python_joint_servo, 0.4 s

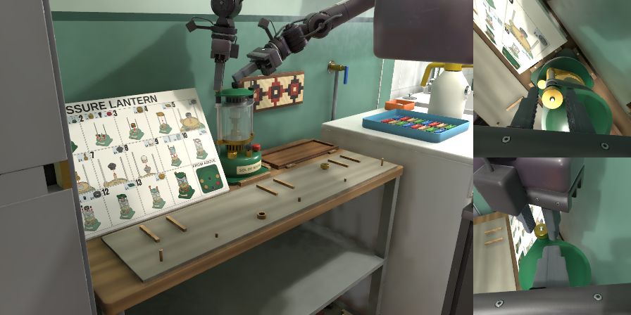R joints 93 37 -119 91 -3 18 -98, 585 26 291, 25 84 -49, 96 -29 0, 0. L joints 106 11 -118 71 -73 17 16, 589 93 275, 8 9 -99, 73 -69 0, 33. Torso joints 835. Base. Camera -243 740 433, 72 -61 -33, -65 -76 0
right.servo_j([1.628, 0.644, -2.074, 1.592, -0.052, 0.309, -1.709])
right.gripper.move(0.000)
left.servo_j([1.854, 0.187, -2.066, 1.231, -1.277, 0.290, 0.273])
left.gripper.move(0.033)
torso.move(0.835)
base.move(0.000, 0.000, 0.000)

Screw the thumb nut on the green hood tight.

right.servo_j([1.626, 0.639, -2.079, 1.588, -0.060, 0.309, -1.709])
left.servo_j([1.856, 0.063, -2.169, 1.054, -1.319, 0.480, 1.130])
